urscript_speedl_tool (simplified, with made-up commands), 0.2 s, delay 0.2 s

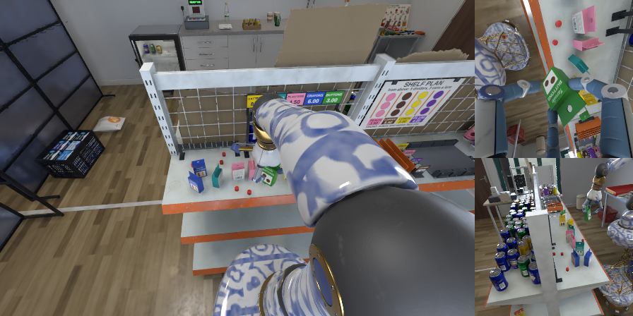R 97 470 382, 12 98 17, 60 -21 77, 52, tips 0 -32 140, 32 16 141, -31 16 139. Base. Camera 681, 0 73 68, 100 0 0

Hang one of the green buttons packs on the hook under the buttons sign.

speedl(in_tool([-0.209, 0.177, 0.001, -0.05, 0.13, -0.60]), a=5)
rq_move(187)
set_thumb([0.000, 0.000, 0.000])
set_index([0.000, 0.000, 0.000])
set_middle([0.000, 0.000, 0.000])
set_base([0.000, 0.000, 0.00])
